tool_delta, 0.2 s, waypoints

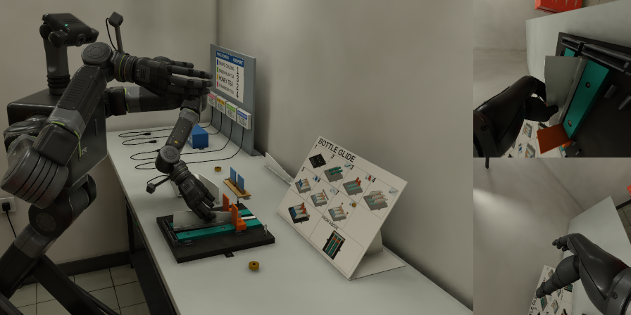R -85 175 1019, 90 11 43, 42 8 -90, 96, tips 15 -12 123, 21 106 124, 4 106 125, -13 107 122, -28 104 102. L -70 659 1250, 65 74 16, -21 -2 98, 0, tips 15 -41 124, 25 -52 124, 7 -51 125, -10 -43 56, -22 -42 51. Base. Camera 721, 1 35 94, 100 -2 0

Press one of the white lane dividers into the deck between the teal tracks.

R500500499500500500500 L506501505500501500500t502461477i495515492m497523484r500500500l500500500 B500500500
